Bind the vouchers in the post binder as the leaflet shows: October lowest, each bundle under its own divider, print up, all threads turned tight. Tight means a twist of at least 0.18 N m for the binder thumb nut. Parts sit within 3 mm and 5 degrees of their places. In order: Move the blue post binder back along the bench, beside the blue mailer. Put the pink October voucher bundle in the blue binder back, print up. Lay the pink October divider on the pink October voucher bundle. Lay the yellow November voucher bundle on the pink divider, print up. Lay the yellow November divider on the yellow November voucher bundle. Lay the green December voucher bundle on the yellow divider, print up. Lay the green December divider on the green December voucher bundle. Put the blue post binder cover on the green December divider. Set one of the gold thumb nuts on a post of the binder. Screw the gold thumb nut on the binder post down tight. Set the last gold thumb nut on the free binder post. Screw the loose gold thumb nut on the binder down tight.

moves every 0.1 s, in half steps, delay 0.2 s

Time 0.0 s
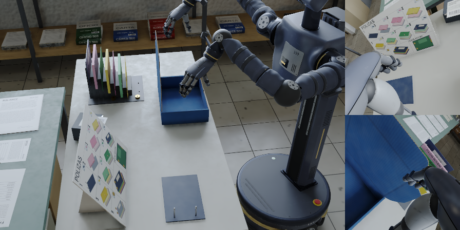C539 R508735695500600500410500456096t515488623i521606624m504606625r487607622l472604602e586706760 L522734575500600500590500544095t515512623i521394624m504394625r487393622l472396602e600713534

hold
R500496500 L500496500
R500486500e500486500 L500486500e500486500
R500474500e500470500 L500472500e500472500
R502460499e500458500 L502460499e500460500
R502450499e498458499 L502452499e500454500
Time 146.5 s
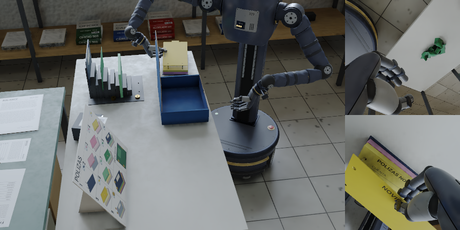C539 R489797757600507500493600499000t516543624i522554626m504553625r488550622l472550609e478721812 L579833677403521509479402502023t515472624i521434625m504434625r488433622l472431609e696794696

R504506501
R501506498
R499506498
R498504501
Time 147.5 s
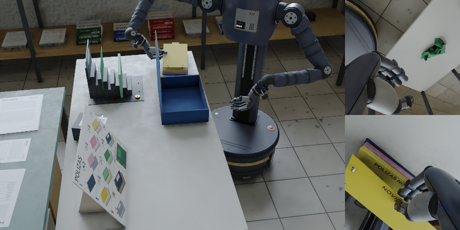C539 R489799757600507500493600499000t516543624i522554626m504553625r488550622l472550609e477723812 L579833677403521509479402502023t515472624i521434625m504434625r488433622l472431609e696794696

R500506500499500525500t497518492r500496498
R502506501502502533500t497517493i498483492m500499500
R501506502502502533500t499516493
R499508502502502533500t500516494l502499500
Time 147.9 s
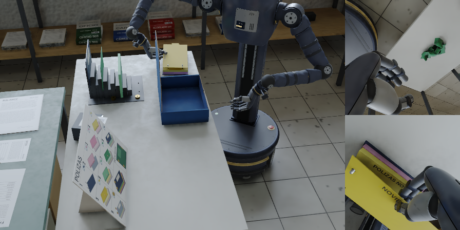C539 R489800757599516500484599499000t514542624i518554626m504553625r487550621l472550609e478719812 L579833677403521509479402502023t515472624i521434625m504434625r488433622l472431609e696794696

R499510502502502535500i502485494
R501510502502502535500i502486494m500500499
R501508502501502531500t500513496i502489496m500501500r501496498l501497499
R499504504502502520500t500505499i500497499m500501501r500499499l500499499
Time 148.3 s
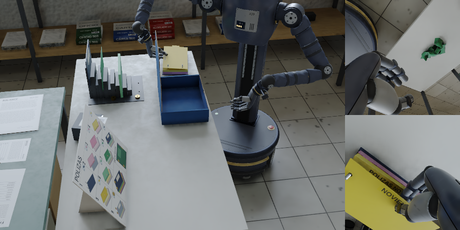C539 R489803757592540499460592500000t514540625i518552625m504553625r487551622l472552610e481709814 L579833677403521509479402502023t515472624i521434625m504434625r488433622l472431609e696794696

R496502507t500501500i499501500m500502501r500501500l500500499
R495502512t500500499i498503499m500503500r500502500l500502500
R495500516t499499499i499504500m500505500r500503500l499502500
R492498523t499498499i499505500m500506500r500504500l500503500
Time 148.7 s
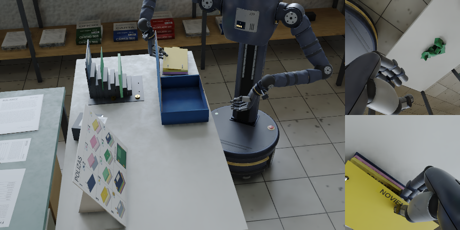C539 R488804757585553498447585500001t514537626i518553625m504552625r487552622l472554610e484704814 L579833677403521509479402502023t515472624i521434625m504434625r488433622l472431609e696794696

R487498527t500494499i500506500m500508500r501506500l502506499
R480500531t501496499i502504500m500504500r500506500l502506499
R473500534t501498500r501505499l500506500
R473498527i502501500
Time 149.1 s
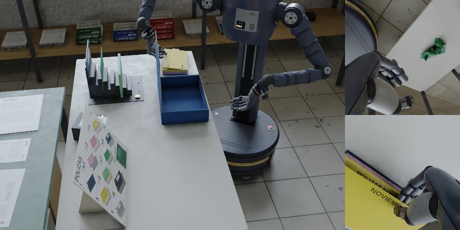C539 R486804762585553498447585501009t514535625i517558625m504559625r487557622l472557610e485702815 L579833677403521509479402502023t515472624i521434625m504434625r488433622l472431609e696794696

R478498517i502500500
R488498508
hold
hold
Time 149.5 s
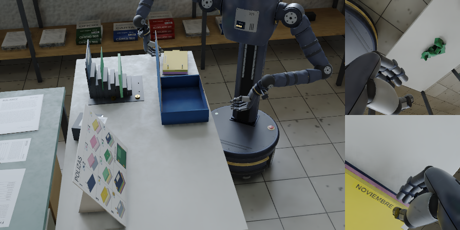C539 R481804767585553498447585501013t515532625i520561625m504561625r488562621l472563609e486701816 L579833677403521509479402502023t515472624i521434625m504434625r488433622l472431609e696794696

R496472499t500496500i500505501m500504501r500504500l500504500
R488446495501498502500t500494500i500507501m500507501r500506500l500507500e515470502
R473442466502494512500i500506500m500506500e507472489
R461454435505490524500
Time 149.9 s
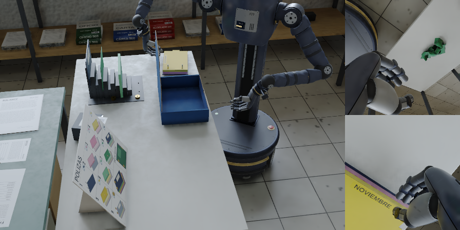C539 R480802768585553498447585501015t515532625i521561625m504561625r488563621l472564610e487700817 L579833677403521509479402502023t515472624i521434625m504434625r488433622l472431609e696794696

R453472414507488529500
R452484404506486534500
R452482406505488536500
R454470412503490537500
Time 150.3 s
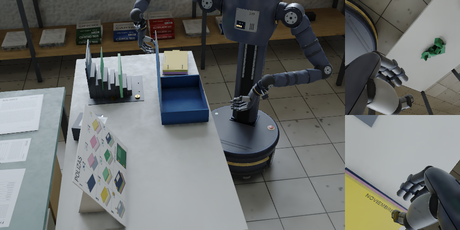C539 R471792754574567507433574499026t515527625i521567625m504567625r488568621l472570609e483699810 L579833677403521509479402502023t515472624i521434625m504434625r488433622l472431609e696794696

R458460417501492537500e480502456
R458454423499492538500e491478450
R457448429495494539500e500462452
R459442433493496538500e507456456
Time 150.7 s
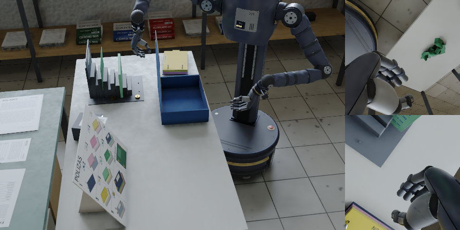C539 R460786735552584513416553495026t515527625i521567625m504567625r488568621l472570609e479700801 L579832677403521509479402502023t515472624i521434625m504434625r488433622l472431609e696794696

R458440440493498538500
R456444445493498538500
R456448445491498538500
R456454445488500537500
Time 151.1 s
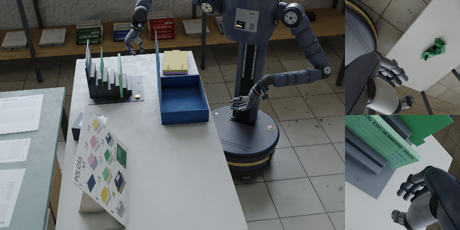C539 R451776723530595511405531491026t515527625i521567625m504567625r488568621l472570609e480693793 L579833677403521509479402502023t515472624i521434625m504434625r488433622l472431609e696794696

R457462442488500537500
R459472435488500537500
R465488427490500536500
R471506425494500533500e499502421
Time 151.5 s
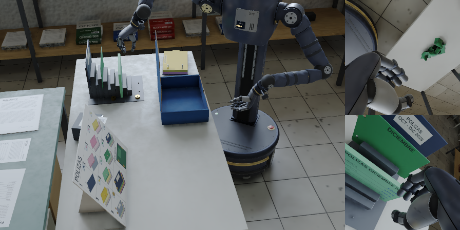C539 R441766710503600504401503489026t515527625i521567625m504567625r488568621l472570609e483686784 L579833677403521509479402502023t515472624i521434625m504434625r488433622l472431609e696794696

R476528449496498522500e486524448
R478540477e482532474
R485530498
R495510504498500501500
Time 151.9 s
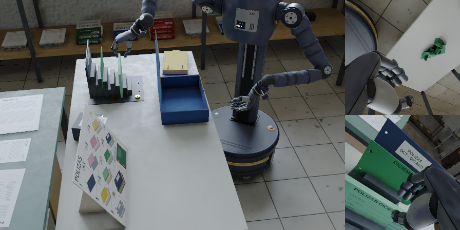C539 R434767696480598499403480489026t515527625i521567625m504567625r488568621l472570609e483687770 L579833677403521509479402502023t515472624i521434625m504434625r488433622l472431609e696794696

hold
hold
hold
hold
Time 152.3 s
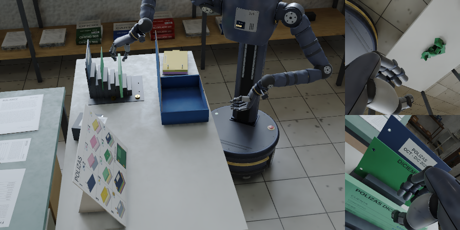C539 R432770695479598498403479489026t515527625i521567625m504567625r488568621l472570609e481689769 L579833677403521509479402502023t515472624i521434625m504434625r488433622l472431609e696794696

R498502501
hold
R500500500
hold
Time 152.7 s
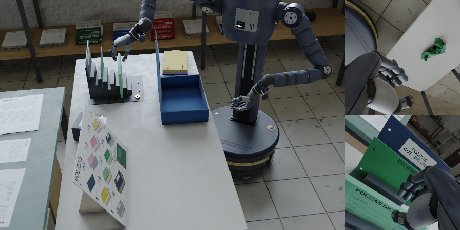C539 R432771695479598498403479489026t515527625i521567625m504567625r488568621l472570609e481689769 L579833677403521509479402502023t515472624i521434625m504434625r488433622l472431609e696794696

hold
R501512502500502500500
R501526502
R500528500
R500522500
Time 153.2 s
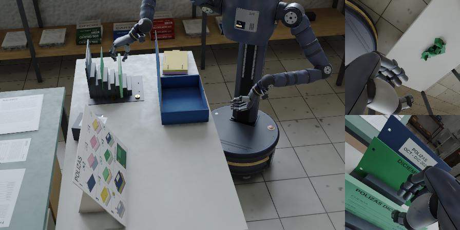C539 R432771696479598498403479490026t515527625i521567625m504567625r488568621l472570609e481690768 L579833677403521509479402502023t515472624i521434625m504434625r488433622l472431609e696794696

R500520500
R500518500
R500510500
hold
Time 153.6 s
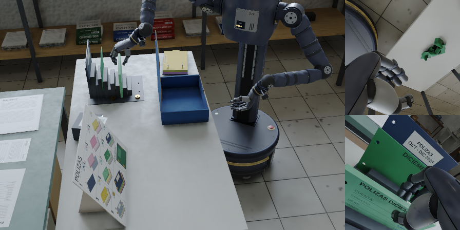C539 R432777696479598498403479490026t515527625i521567625m504567625r488568621l472570609e480692766 L579833677403521509479402502023t515472624i521434625m504434625r488433622l472431609e696794696

hold
Rt500506500i500496500m500496500r500496500l500495500
R500500500m500495500r500495500
Rt500506500i500495500l500494500
Rt500505500i500495500m500495500r500495500l500494500
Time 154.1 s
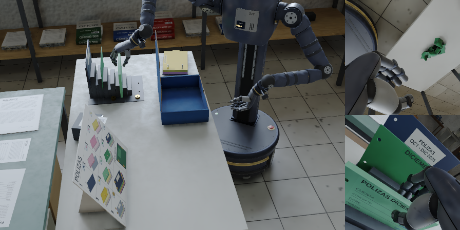C539 R432778696479598498403479490021t515529625i521565625m504566625r488566621l472568610e480693766 L579833677403521509479402502023t515472624i521434625m504434625r488433622l472431609e696794696

Rt500505500i500495500m500495500r500495500l500494500
Rt500505500i500495500m500495500r500495500l500494500
Rt500501500i500495500m500498500r499500500l500494500
Rt501508497i500497499m500499499r500499500l500499500
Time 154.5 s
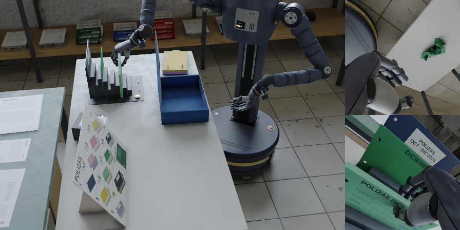C539 R432778696479598498403479490011t515535625i521560625m504560625r488561622l472561610e480693766 L579833677403521509479402502023t515472624i521434625m504434625r488433622l472431609e696794696

Rt502520493i499493497m500496498r500498499l501498499
Rt504531486i499487494m500493496r501496499l501497499
Rt504532485i499485493m500492496r500496498l501497499
hold
Rr500496498
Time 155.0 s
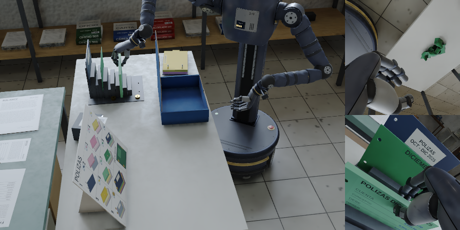C539 R432778696479598498403479489007t515537624i521558625m504559625r488559622l472559610e480693766 L579833677403521509479402502023t515472624i521434625m504434625r488433622l472431609e696794696

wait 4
R500498500
hold
hold
R500474500
R502448499
R502430499499500496500
R505424503500498492500
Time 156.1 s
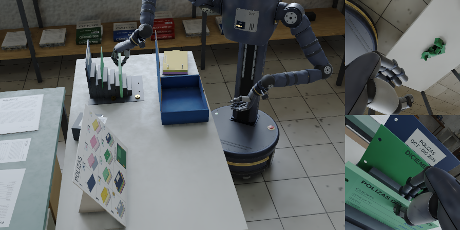C539 R432775695480598498403480489007t515537624i520558625m504559625r487559621l472559610e481691768 L579833677403521509479402502023t515472624i521434625m504434625r488433622l472431609e696794696

R507430510502496480500
R513444523506494471500t502529487i500483494m501492497r501498499l500499500
R526472551506496465500
R536496577506500465500
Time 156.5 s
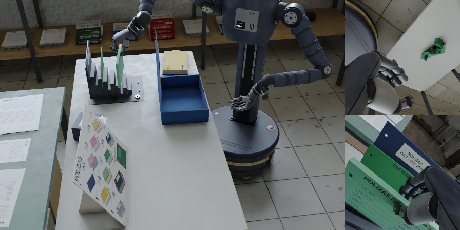C539 R433762696487599499402487487006t516538624i520560625m504558624r487557620l473557609e482688774 L579833677403521509479402502023t515472624i521434625m504434625r488433622l472431609e696794696

R541516592508502464500i498482493r500499500l501498500
R543524591508504464500e494536577
R543532585507504462500e496542570
R542536581507504462500e497550566
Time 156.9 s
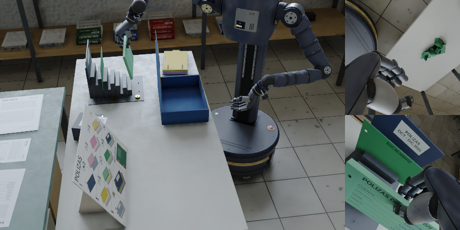C539 R440760711513599503402513486006t517538624i522559626m505558625r488558621l473557609e480692789 L579833677403521509479402502023t515472624i521434625m504434625r488433622l472431609e696794696

R542538577507504462500t500529486e497554559
R541536573507504462500e501546550
R541536567507504462500e504534541
R542534560507506462500e507518531
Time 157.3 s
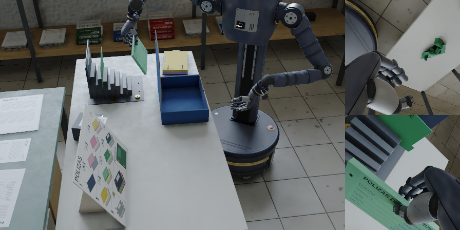C539 R450767729539592507409540490006t516538624i521559626m505558625r488558621l473555609e480702804 L579833677403521509479402502023t515472624i521434625m504434625r488433622l472431609e696794696

R540530557505506463500e510504524
R539528553505506463500
R540526548505506463500
R539524545503506463500
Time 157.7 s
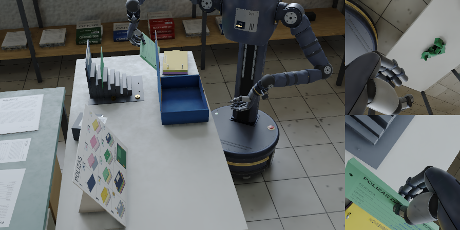C539 R460774742563577509423563495006t516538624i521559626m505558625r488558621l473555609e481706812 L579833677403521509479402502023t515472624i521434625m504434625r488433622l472431609e696794696

R538520541503506463500
R539518538503506461500
R540516536501504462500
R537516533501506462500
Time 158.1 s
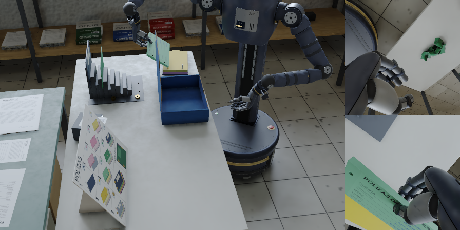C539 R469779751582557507442582500006t516538624i521559625m505558625r488558621l473555609e483706815 L579833677403521509479402502023t515472624i521434625m504434625r488433622l472431609e696794696

R537514531501506462500t499529486l500499499
R539512530499506463500
R540510528500506465500
R539510526500506465500
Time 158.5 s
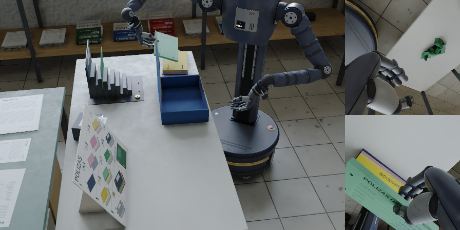C539 R477782759595532504468595503006t516538624i521559625m505558625r488557621l473555609e482708815 L579833677403521509479402502023t515472624i521434625m504434625r488433622l472431609e696794696

R536518522500506465500
R532526515498506467500
R520538502500504479500
R508542491
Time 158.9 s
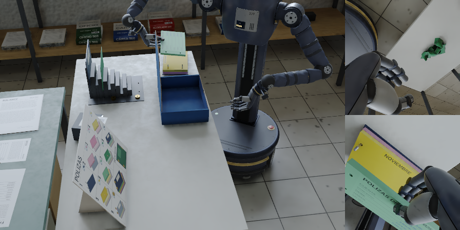C539 R486783764600507499493600504006t516537624i521559625m505558625r488557621l473555608e482710815 L579833677403521509479402502023t515472624i521434625m504434625r488433622l472431609e696794696

R501528491
hold
hold
hold
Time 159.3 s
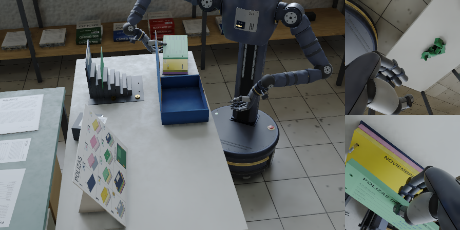C539 R488791763600498498502600504006t516537624i521559625m505558625r488557621l473555608e479717813 L579833677403521509479402502023t515472624i521434625m504434625r488433622l472431609e696794696

R502498499499500498500t499529486m500493497r500500501l501500500
R501500496
R500508481498500499500
R498518467498502499500r500498499
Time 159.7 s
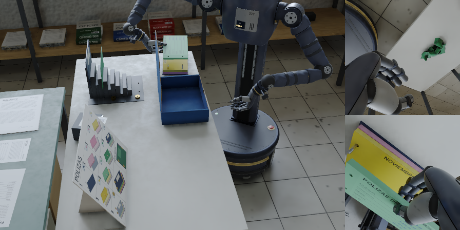C539 R488791763600498498503600504006t515537624i521559625m504558625r488558621l473555609e479718813 L579833677403521509479402502023t515472624i521434625m504434625r488433622l472431609e696794696

R498522467498502499500
R499522475
R502514487
R503504495t499529486m500494498r500499500l500501500
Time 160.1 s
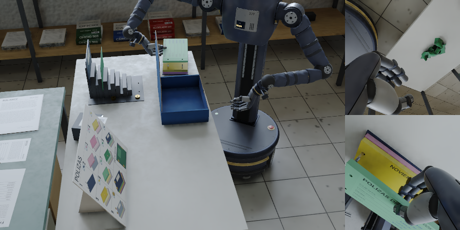C539 R488794758600497497503600503006t515537624i521559625m504558625r488557621l474555609e477723812 L579833677403521509479402502023t515472624i521434625m504434625r488433622l472431609e696794696

R502498499500502500500
R500498500
hold
R501500502
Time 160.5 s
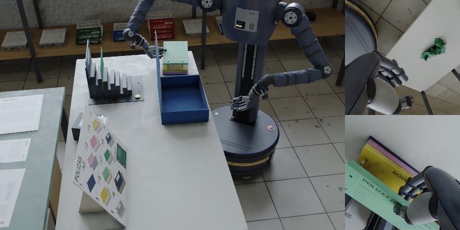C539 R488796756600498496503600502006t515537624i521559625m504558625r488558622l474556609e477725811 L579833677403521509479402502023t515472624i521434625m504434625r488433622l472431609e696794696

R499502502502500499500
R499504502504500499500
R498506501
R498510501
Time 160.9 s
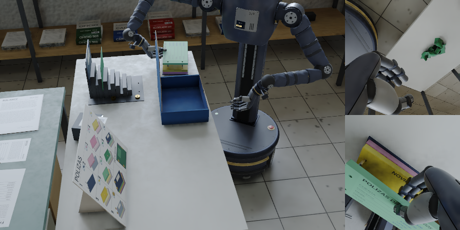C539 R488796756600498496502600503006t515537624i521559625m504558625r488558622l474556609e477725811 L579833677403521509479402502023t515472624i521434625m504434625r488433622l472431609e696794696

R501508502
R502506501
R504504499
R503504497
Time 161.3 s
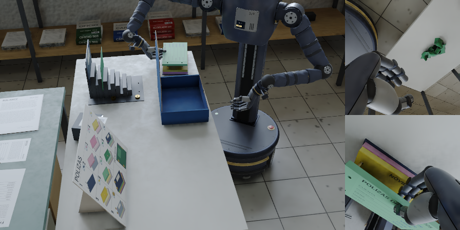C539 R488798757600497496503600504006t515537624i521558625m504558625r488558622l474556609e477727811 L579833677403521509479402502023t515472624i521434625m504434625r488433622l472431609e696794696

R499502498
R498502501
hold
hold
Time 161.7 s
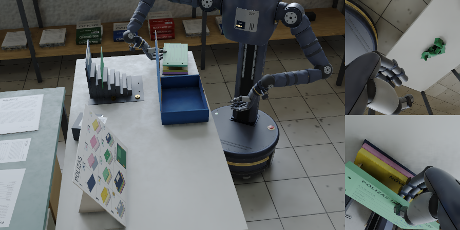C539 R488799756600497496503600504006t514537624i521558625m504558625r488558622l474557609e476727811 L579833677403521509479402502023t515472624i521434625m504434625r488433622l472431609e696794696

hold
R500500500500500513500t499526488i500486494m500495498l499500500
R500500500499498525500t499523490i500487495m500496499
R500500500499498532500t498521491i499488495
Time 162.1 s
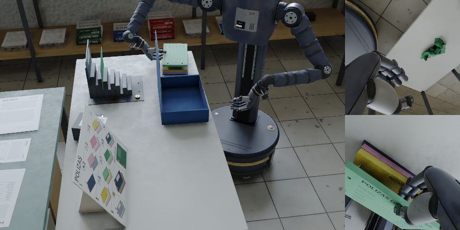C539 R488799756600498496502600504006t514537624i521558625m504558625r488558622l474557609e476728810 L579833677403521509479402502023t515472624i521434625m504434625r488433622l472431609e696794696

R500502500499500532500t498521492i499490496m501497499
R498502501499500532500t499520492
R498504501499498532500t500519493i500492497r500498499l501498499
R501504502501498531500m500498499
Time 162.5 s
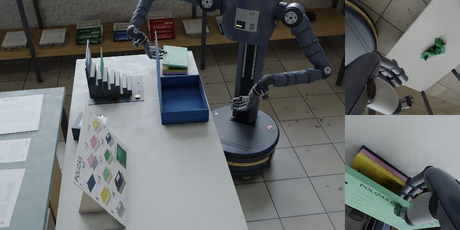C539 R488801756598521497479598503007t513536625i521557625m504558625r488559622l473559609e478719813 L579833677403521509479402502023t515472624i521434625m504434625r488433622l472431609e696794696

R501504502501500531500t500519493i499493497
R501504502499500532500l500498500
R501504502501500531500t500513496i499494498m500497499r500497499l500499500
R500502506502500520500t500504499i500497499m500499499r500498499
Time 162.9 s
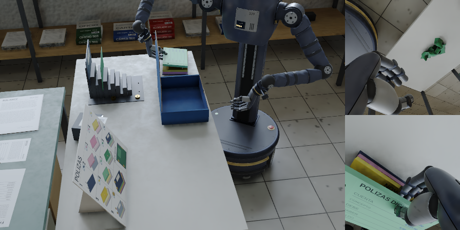C539 R488802756590543498457591501008t513536624i521558625m504560626r487561623l473560609e481710815 L579833677403521509479402502023t515472624i521434625m504434625r488433622l472431609e696794696

R497502509t500499500i501500500m500500499r500500499l500499499
R493502517501500510500t500497500i501500499m500502499r500502500l500502500
R492500521501500516500t499497500i500502499m500503500r500503500l500504500
R492496523502500520500t499497499i500503499m500505500r500504500l500505500
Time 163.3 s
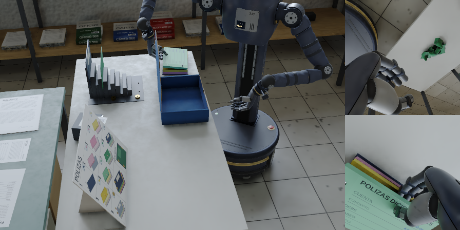C539 R487803758584555498445584501013t514533625i522560625m504561625r487562622l474560609e484704816 L579833677403521509479402502023t515472624i521434625m504434625r488433622l472431609e696794696

R492496523503500522500t500495500i499505500m500505500l499505500
R493500519502500520500t501496500i499504500r501501499l499504500
R496506514501500518500t501498500i499501501m499500500
R495506512499500511500t501500500m500499500
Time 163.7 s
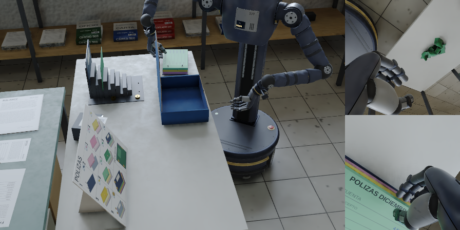C539 R485803762574567498433574502022t514529624i521565625m504566625r487566622l473566609e488696817 L579833677403521509479402502023t515472624i521434625m504434625r488433622l472431609e696794696

R495504510
R483496514500500494500m500499500
R476490516500500487500
R480492510498500488500
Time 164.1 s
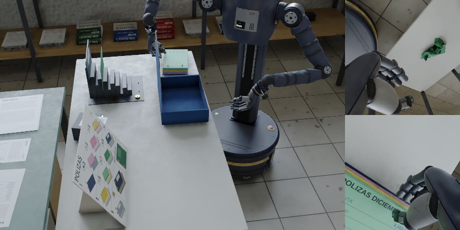C539 R484804764571570498430571502022t514528624i521565626m504565625r488566622l473567609e489694817 L579833677403521509479402502023t515472624i521434625m504434625r488433622l472431609e696794696

hold
hold
hold
hold
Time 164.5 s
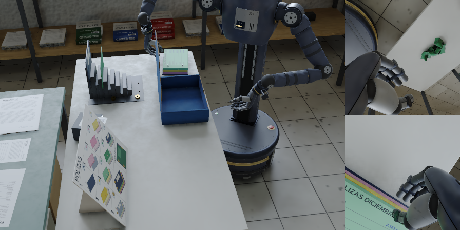C539 R480803766576565498435576501021t514529624i521565626m504565625r488566622l473567609e489696818 L579833677403521509479402502023t515472624i521434625m504434625r488433622l472431609e696794696

hold
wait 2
R498474499t501503500i500498500m500499500r500497500l500498500
R491448497501500502500t501508498i500495499m500498499
R473432481500500508500t501503499i500498499m500499499
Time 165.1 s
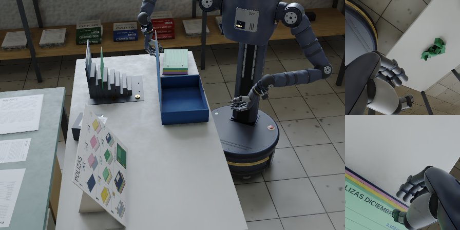C539 R481803766576565498435576501021t514529624i521565626m504565625r488566622l473567609e489696818 L579833677403521509479402502023t515472624i521434625m504434625r488433622l472431609e696794696

R459432462498498515500t501507498i500496498m500498499
R446442446497498524500t500499500i501500500m500500501
R438452435496500528500t500503499i500497500m500499500
R437456431496500528500t500507498i500496499m500498499e488494474
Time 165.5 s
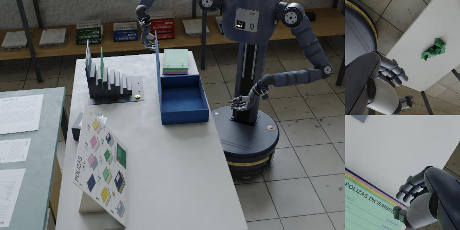C539 R475790762572570498430572501013t516534623i521561624m504563624r488563622l473565609e493692819 L579833677403521509479402502023t515472624i521434625m504434625r488433622l472431609e696794696

R439456431494498529500t501509498i499495499e485496471
R439456431494498529500t500505499i500498499m500499500e482498470
R439456431494498529500t499491503i500506502m500501502
R437458431494498529500
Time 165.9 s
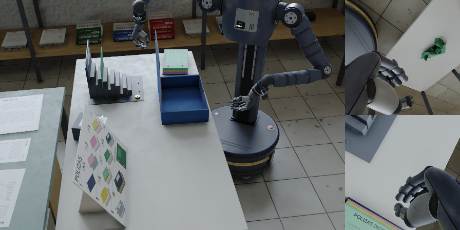C539 R460780746553585496415553497002t516542621i521556624m504561624r488563622l473565609e489691812 L579833677403521509479402502023t515472624i521434625m504434625r488433622l472431609e696794696

R437458431494498529500m500501501
R440458433494498529500t500496501e485492452
R440460433496498528500e489484445
R439458431496498528500e490482440
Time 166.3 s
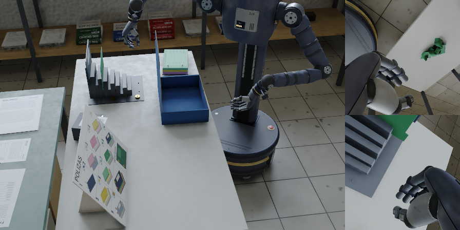C539 R447772733537593494407536495014t515533624i521562625m504562626r488563622l473565609e486691806 L579833677403521509479402502023t515472624i521434625m504434625r488433622l472431609e696794696

R438458429496498528500e493480435
R438460429496500528500
R438462429497500530500
R440460428497498530500
